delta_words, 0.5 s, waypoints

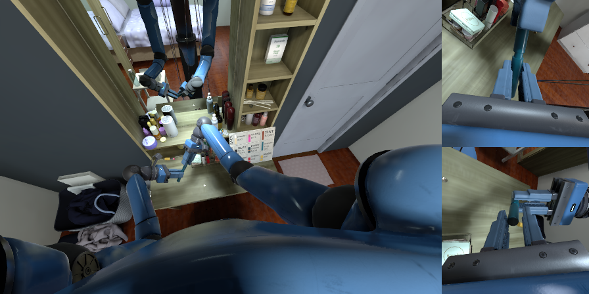R -180 706 349, -44 65 -62, -57 -74 -36, 25. L -217 748 302, 76 60 24, 54 -38 -75, 16. Base. Camera 893, 0 85 53, 100 0 0

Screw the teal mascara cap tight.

R right 1 down 1 near 1 tipright 1 close 24 L right 0 close 16 B500500500
